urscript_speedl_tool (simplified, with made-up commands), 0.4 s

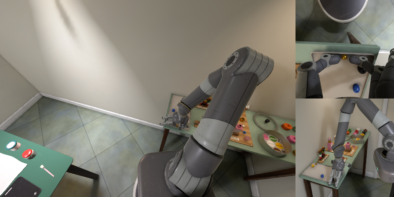R 236 879 427, 0 100 0, -95 0 30, 23, tips 0 -25 158, 30 125 157, 0 22 160, -30 121 160. Base. Camera 894, 0 78 63, 100 0 0

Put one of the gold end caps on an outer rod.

speedl(in_tool([0.000, 0.000, 0.000, 0.00, 0.00, 0.00]), a=5)
rq_move(232)
set_thumb([0.000, 0.012, 0.001])
set_index([0.000, 0.000, 0.000])
set_middle([0.000, -0.012, 0.000])
set_ring([0.000, -0.001, 0.003])
set_base([0.000, 0.000, 0.000])
